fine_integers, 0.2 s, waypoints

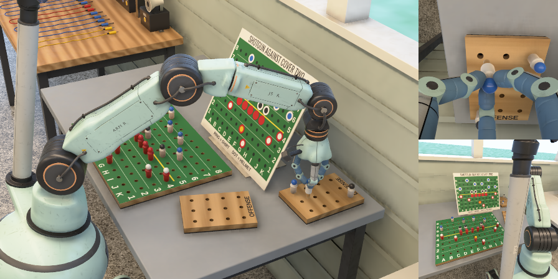R 560 -243 114, 1 1 -100, 47 88 1, 9, tips 0 -11 145, 11 8 145, -11 4 145. Base. Camera -284 -1264 1092, 39 74 -55, 89 -46 1
56047,-24258,11437,7642,30433,112,860,0,-1117,14474,1142,786,14506,-1106,427,14456,0,0,0

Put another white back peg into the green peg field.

53440,-20618,13326,6589,30752,279,2054,0,1232,12953,-1821,-1090,12018,1845,-966,12160,12,2,-1
